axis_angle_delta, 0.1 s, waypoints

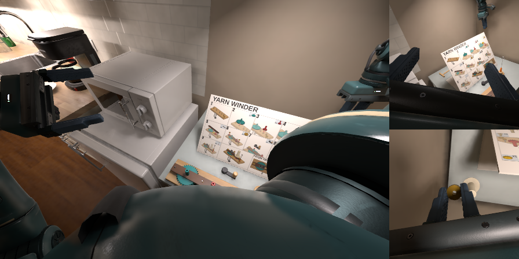R 148 -657 1106, -17 1 -99, 58 81 -10, 22. L 413 51 1260, -2 -100 -7, -92 4 -38, 110. Base. Head -28 49. Camera 99 -36 1419, 59 -31 -75, -46 -89 0

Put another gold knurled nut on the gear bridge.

right position: 0.0 0.0 0.0; gripper: 0.0
left position: 0.0 0.0 0.0
base: 0.0 0.2 0.0
head: 0.1 -0.4
